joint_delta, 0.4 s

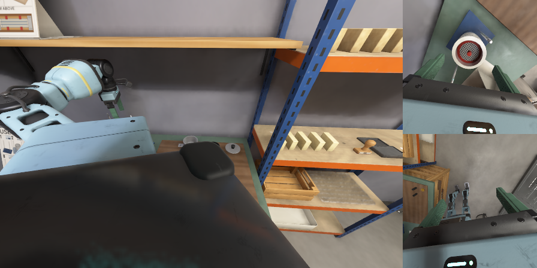R joints 147 43 -101 90 121 -109 49, 431 -259 483, 0 -1 -100, 0 -100 1, 110. L joints 96 131 -79 75 93 -96 -66, -25 793 264, 0 1 -100, -16 -99 -1, 106. Torso joints 492. Base. Head 64 38. Camera 85 77 598, 34 71 -62, 90 -44 0

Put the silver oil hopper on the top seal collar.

L491468509595514505639500 B500500500 E500500
